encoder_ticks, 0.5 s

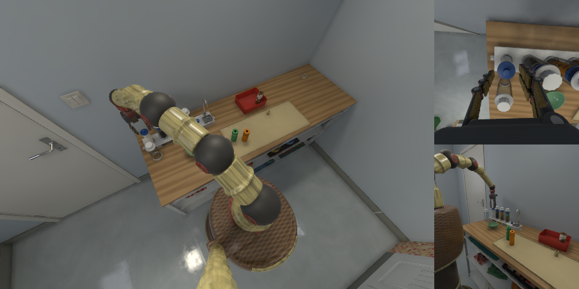R joints -23 57 16 49 0 58 -164, 765 305 197, 0 0 -100, 11 -99 0, 62. Torso joints 402. Base. Camera 40 165 1054, 41 -23 -88, -48 -88 1
1791,2695,2225,2611,2046,2704,187,62,402,0,0,2048

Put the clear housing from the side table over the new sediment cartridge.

1765,2534,2297,2773,2045,2629,164,62,402,0,0,2048
